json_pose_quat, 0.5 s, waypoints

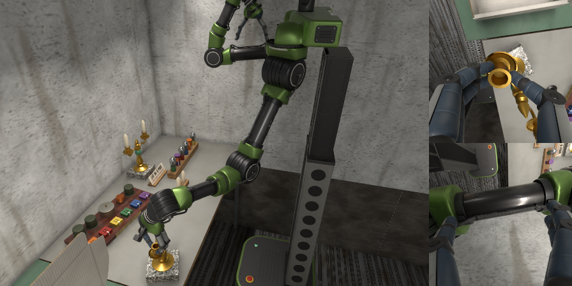R 269 -207 1615, 0 0 -100, 100 0 0, 126, tips 0 -75 146, 12 74 147, -12 74 147. L 440 655 1043, -2 1 -100, 97 -25 -2, 20, tips 0 19 144, 12 -17 146, -12 -17 146. Base. Camera 48 1271 1854, 24 -84 -49, -96 -27 -1
{"right": {"position": [0.269, -0.207, 1.615], "rotation": [0.000, -0.707, -0.707, 0.001], "gripper": 0.126, "thumb": [0.000, -0.075, 0.146], "index": [0.012, 0.074, 0.147], "middle": [-0.012, 0.074, 0.147]}, "left": {"position": [0.440, 0.655, 1.043], "rotation": [0.007, -0.791, -0.611, 0.005], "gripper": 0.020, "thumb": [0.000, 0.019, 0.144], "index": [0.012, -0.017, 0.146], "middle": [-0.012, -0.017, 0.146]}, "base": [0.000, 0.000, 0.000]}

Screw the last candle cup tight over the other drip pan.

{"left": {"position": [0.440, 0.654, 1.042], "rotation": [0.006, -0.844, -0.536, 0.004], "gripper": 0.005, "thumb": [0.000, 0.005, 0.139], "index": [0.012, -0.005, 0.141], "middle": [-0.012, -0.005, 0.142]}}
